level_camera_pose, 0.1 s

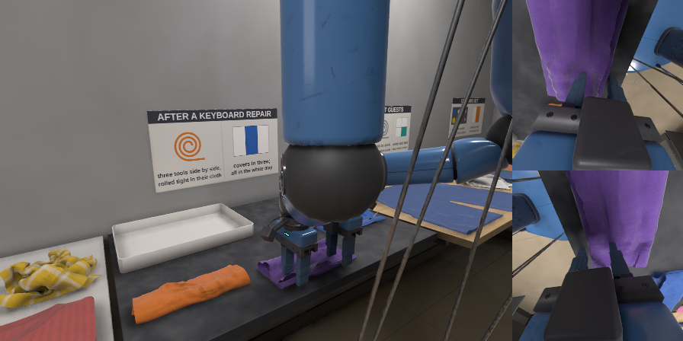R 204 365 651, -2 100 3, -50 -4 86, 42. L 78 367 577, -2 100 4, 51 4 -86, 42. Base. Camera 388, -1 20 98, 100 4 0
R551591413498600503450496586042 L520592394498600504551504414042 B500500500

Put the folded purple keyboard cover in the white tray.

R551593413 L520593394
